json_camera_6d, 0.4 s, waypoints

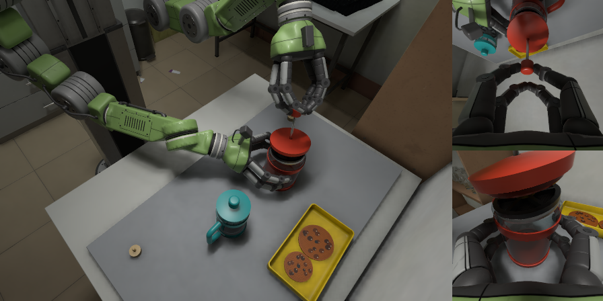R 137 34 637, 95 27 15, -14 80 -59, 79, tips 18 -47 146, 18 48 147, -18 48 146, -18 -48 146. L 143 -82 497, 13 97 20, 97 -17 17, 14, tips 18 14 146, 18 -16 146, -18 -4 145, -18 4 145. Base. Camera 600, 4 -59 -81
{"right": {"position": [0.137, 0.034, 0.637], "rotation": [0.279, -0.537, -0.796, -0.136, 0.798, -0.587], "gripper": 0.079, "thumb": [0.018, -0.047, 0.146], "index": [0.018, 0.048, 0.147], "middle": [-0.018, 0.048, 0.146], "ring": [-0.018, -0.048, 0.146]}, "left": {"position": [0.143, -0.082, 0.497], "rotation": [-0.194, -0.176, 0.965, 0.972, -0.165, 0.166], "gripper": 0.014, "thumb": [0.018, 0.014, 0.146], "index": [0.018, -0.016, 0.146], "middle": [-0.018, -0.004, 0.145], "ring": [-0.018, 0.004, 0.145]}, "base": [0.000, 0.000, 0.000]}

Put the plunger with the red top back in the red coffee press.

{"right": {"position": [0.137, 0.034, 0.637], "rotation": [0.277, -0.537, -0.797, -0.136, 0.799, -0.586], "gripper": 0.066, "thumb": [0.018, -0.038, 0.146], "index": [0.018, 0.034, 0.147], "middle": [-0.018, 0.030, 0.146], "ring": [-0.018, -0.031, 0.146]}, "left": {"position": [0.144, -0.076, 0.496], "rotation": [-0.199, -0.237, 0.951, 0.972, -0.168, 0.162], "gripper": 0.000, "thumb": [0.018, -0.018, 0.127], "index": [0.019, 0.031, 0.111], "middle": [-0.018, 0.036, 0.111], "ring": [-0.018, -0.036, 0.111]}, "base": [0.000, 0.000, 0.000]}
